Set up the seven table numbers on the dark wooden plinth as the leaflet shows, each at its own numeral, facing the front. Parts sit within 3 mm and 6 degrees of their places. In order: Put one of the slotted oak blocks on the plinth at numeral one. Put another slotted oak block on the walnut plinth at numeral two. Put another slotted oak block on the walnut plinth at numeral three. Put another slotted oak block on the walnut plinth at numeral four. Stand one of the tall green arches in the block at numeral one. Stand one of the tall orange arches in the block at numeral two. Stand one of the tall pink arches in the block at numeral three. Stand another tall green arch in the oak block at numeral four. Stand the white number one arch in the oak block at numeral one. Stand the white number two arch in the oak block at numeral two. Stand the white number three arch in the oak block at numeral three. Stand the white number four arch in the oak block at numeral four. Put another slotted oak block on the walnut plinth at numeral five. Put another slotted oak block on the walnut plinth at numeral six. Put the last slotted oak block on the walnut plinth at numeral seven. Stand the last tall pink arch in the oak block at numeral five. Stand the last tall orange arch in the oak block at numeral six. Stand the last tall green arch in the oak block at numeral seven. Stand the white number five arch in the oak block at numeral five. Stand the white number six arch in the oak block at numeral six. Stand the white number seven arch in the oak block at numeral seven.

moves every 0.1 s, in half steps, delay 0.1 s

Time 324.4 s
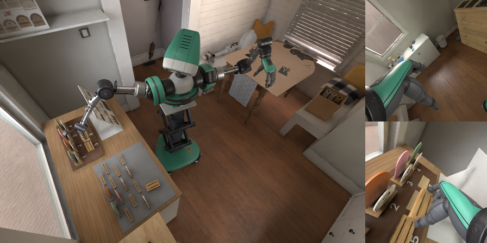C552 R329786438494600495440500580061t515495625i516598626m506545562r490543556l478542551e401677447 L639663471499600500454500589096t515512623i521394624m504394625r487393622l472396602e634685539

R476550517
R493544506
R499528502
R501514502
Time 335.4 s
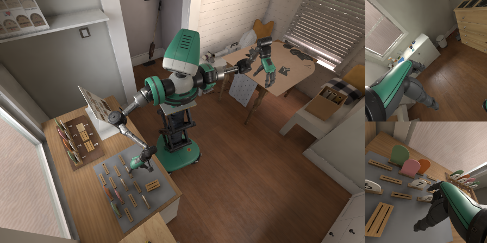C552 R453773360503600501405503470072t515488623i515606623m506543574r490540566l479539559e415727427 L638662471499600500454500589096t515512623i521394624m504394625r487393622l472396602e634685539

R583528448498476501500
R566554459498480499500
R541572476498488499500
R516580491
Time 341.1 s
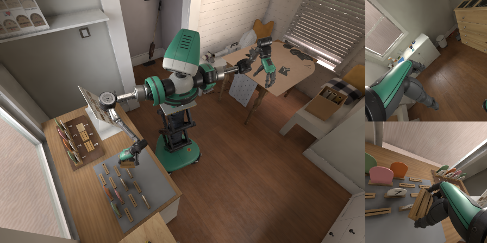C552 R430765372498600496400498495061t515495625i515597625m506545563r490543556l478542551e405688433 L639663471499600500454500589096t515512623i521394624m504394625r487393622l472396602e634685539

R414440549500526500500
R419444545500524500500
R428450540500522500500
R446462529500516500500
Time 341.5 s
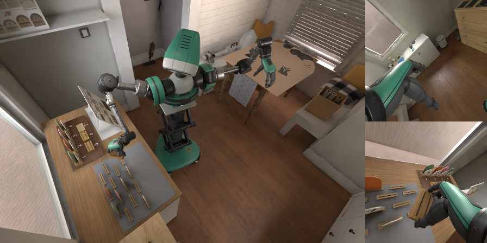C552 R413753382498600495401499514061t515495625i515597625m506545563r490543556l478542551e407665446 L639663471499600500454500589096t515512623i521394624m504394625r487393622l472396602e634685539

R464474518501512502500
R480486510
hold
hold
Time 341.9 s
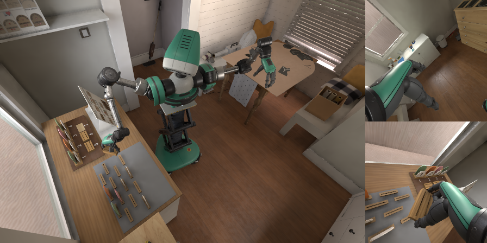C552 R406749386497600495402498521061t515495625i515597625m506545563r490543556l478542551e408659453 L639663471499600500454500589096t515512623i521394624m504394625r487393622l472396602e634685539

hold
B495499500
B484496500
B471494499
R491498511 B459492499
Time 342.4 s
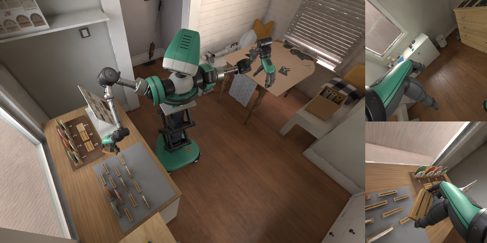C552 R405749387496600496402497521061t515495625i515597625m506545563r490543556l478542551e406659455 L638663472499600500454499589096t515512623i521394624m504394625r487393622l472396602e632685542

B449490499
B444489499
B442489499
B445489499
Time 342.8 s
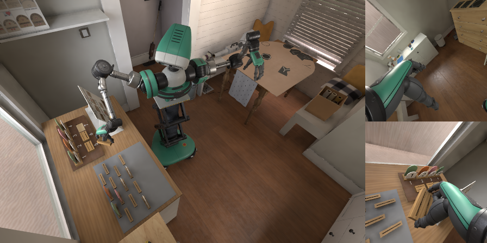C552 R390749406497600495402498521061t515495625i515597625m506545563r490543556l478542551e393659472 L623662490499600500454500589096t515512623i521394624m504394625r487393622l472396602e619685558

B451490499
B460492499
B472495500
B486497500
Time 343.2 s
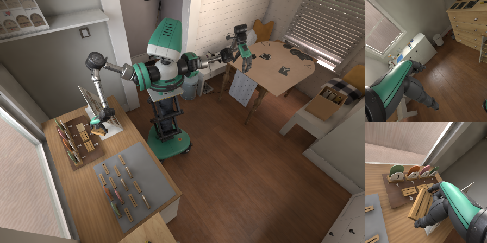C552 R375749424497600495402498521061t515495625i515597625m506545563r490543556l478542551e379659489 L609662507499600500455500589096t515512623i521394624m504394625r487393622l472396602e605685575

hold
hold
hold
hold
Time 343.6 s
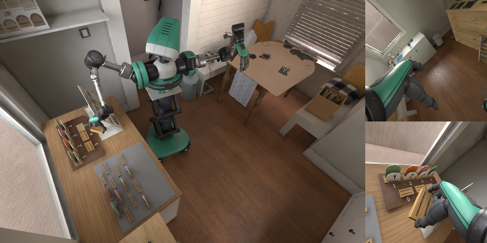C552 R374749426497600495402498521061t515495625i515597625m506545563r490543556l478542551e377659492 L607663509499600500455500589096t515512623i521394624m504394625r487393622l472396602e603685577

hold
R481494514500504500500
R466492520498510501500
R446488530498518501500
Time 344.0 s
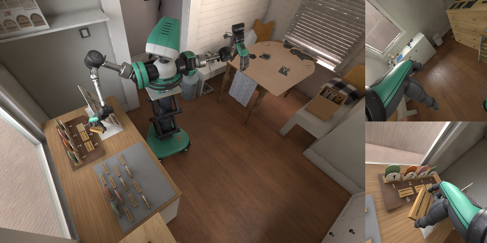C552 R372748427497600495403498523061t515495625i515597625m506545563r490543556l478542551e377659493 L607662510499600500455500589096t515512623i521394624m504394625r487393622l472396602e603685577

R428486541498522501500
R417484551498526501500
R411484554498528501500
R409488555498528501500
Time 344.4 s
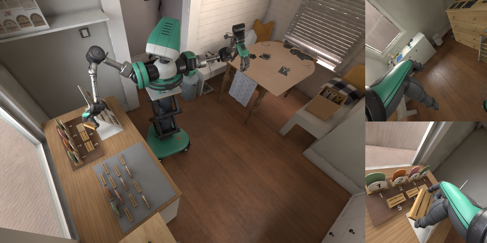C552 R357746435496600494407498538061t515495625i515597625m506545563r490543556l478542551e378655501 L607663509499600500455500589096t515512623i521394624m504394625r487393622l472396602e603685577

R409492553498528501500
R409496553498528501500
R409500553499528502500
R411506554499528502500
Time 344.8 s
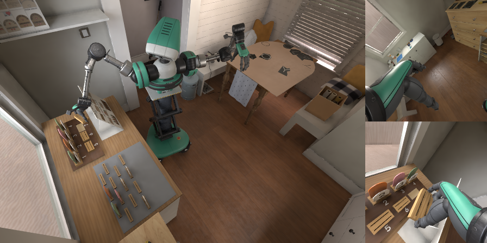C552 R337744447495600493418500557061t515495625i515597625m506545563r490543556l478542551e378654508 L607663509499600500455500589096t515512623i521394624m504394625r487393622l472396602e603685577

R413514552498526501500
R414528549498526501500t502524502i500477501
R420544548499524502500
R438566536499520502500
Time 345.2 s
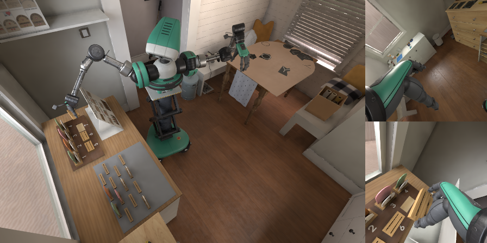C552 R318748459494600493431501572061t515495625i515597625m506545563r490543556l478542551e375658508 L607663509499600500455500589096t515512623i521394624m504394625r487393622l472396602e603685577

R456584527499514502500
R477598515499508502500
R493604504t499524502
R502606499
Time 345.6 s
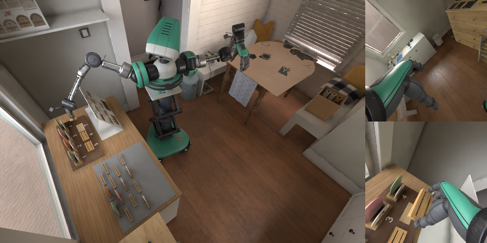C552 R307765465492599493439501580061t516495625i514596625m506545563r490543556l478542551e369668503 L607663509499600500455500589096t515512623i521394624m504394625r487393622l472396602e603685577

R504604499
R502596499
R502582501
R502556501500500500500
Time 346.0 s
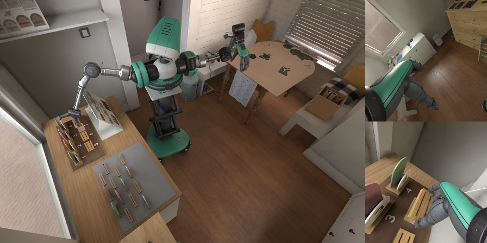C552 R307788465492599493439501580061t515495625i514596625m506545563r490543556l478542551e366680493 L607663509499600500455500589096t515512623i521394624m504394625r487393622l472396602e603685577

R502534499
R502516499
hold
hold
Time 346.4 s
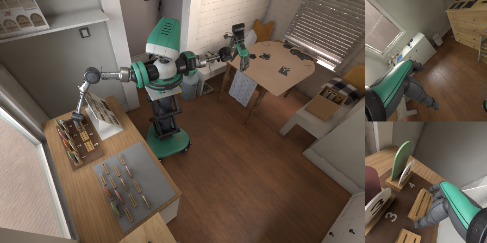C552 R307797465492599493439501580061t515495625i514596625m506545563r490543556l478542551e366686489 L607663509499600500455500589096t515512623i521394624m504394625r487393622l472396602e603685577

R500500500
hold
hold
Rt499525502i502477502
hold
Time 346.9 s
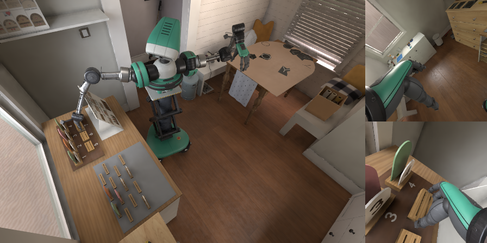C552 R307797465492599493439501580061t515495625i514596625m506545563r490543556l478542551e366686489 L607663509499600500455500589096t515512623i521394624m504394625r487393622l472396602e603685577

hold
R500500500
R502506499500498500500
R501510498499498498500
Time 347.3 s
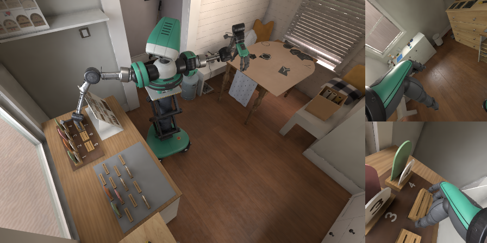C552 R307797465492599493439501580060t514496625i515597625m506545563r490543556l478542551e366686489 L607663509499600500455500589096t515512623i521394624m504394625r487393622l472396602e603685577

R501510498499498498500
R499508498t502523501i501476501
R500510500
R501508502
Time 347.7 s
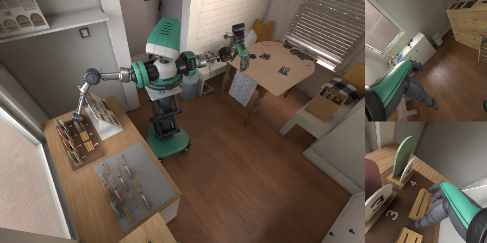C552 R307800465493599492438502579060t514496625i515597625m506545563r490543556l478542551e366688488 L607663509499600500455500589096t515512623i521394624m504394625r487393622l472396602e603685577

R498504507
R498500507
R504500505
R505500505501500498500
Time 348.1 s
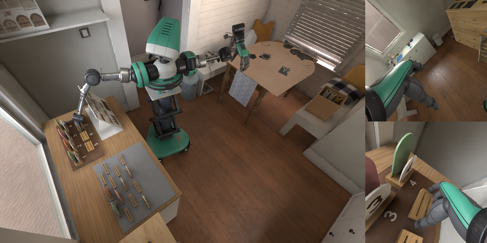C552 R307801466493599492438502579061t515495624i515596625m506545563r490543556l478542551e366689488 L607663509499600500455500589096t515512623i521394624m504394625r487393622l472396602e603685577

R501500502505500495500
R497502497508500492500
R496504495508500492500
R497504497504500493500
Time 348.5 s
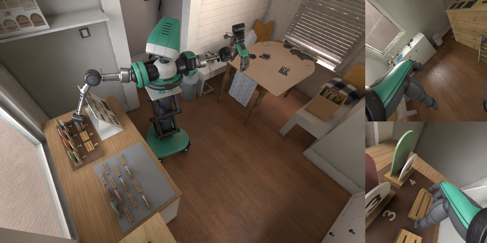C552 R308801466497600495438501579061t516495624i515596625m506545563r490543556l478542551e366690487 L607663509499600500455500589096t515512623i521394624m504394625r487393622l472396602e603685577

hold
R500498500502500499500
hold
R500500500
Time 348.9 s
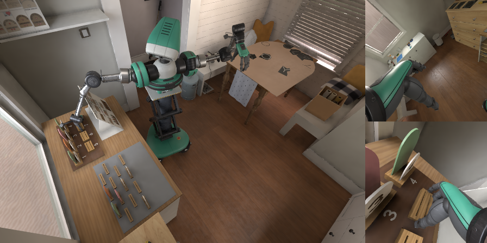C552 R307802466500600498439501579061t515495624i515596625m506545563r490543556l478542551e366692486 L607663509499600500455500589096t515512623i521394624m504394625r487393622l472396602e603685577

hold
hold
hold
hold
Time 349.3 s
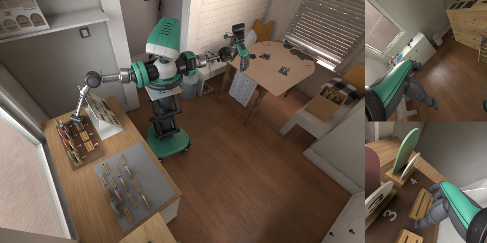C552 R307802466500600498438501579061t515495624i515596625m506545563r490543556l478542551e366692486 L607663509499600500455500589096t515512623i521394624m504394625r487393622l472396602e603685577

R502500499
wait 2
Rt500518502i500483502
Rt500506501i500494501
Rt500499500i500501500
Rt500498500i500501500
Rt500498500i500501500
